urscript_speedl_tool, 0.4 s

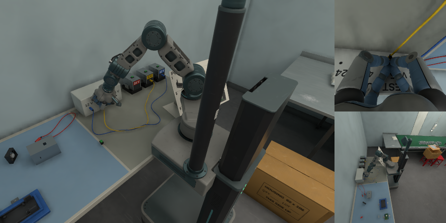R -351 673 882, -43 85 29, -89 -37 -25, 5, tips 0 -15 153, 12 0 154, 0 9 151, -8 0 151. Base. Camera 735, 3 63 78, 100 -5 0

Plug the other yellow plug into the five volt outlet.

speedl(in_tool([-0.012, 0.008, -0.003, -0.13, -0.18, -0.01]), a=5)
rq_move(255)
set_thumb([0.000, 0.000, 0.000])
set_index([0.000, 0.000, 0.000])
set_middle([0.000, 0.000, 0.000])
set_ring([0.000, 0.000, 0.000])
set_base([0.000, 0.000, 0.000])
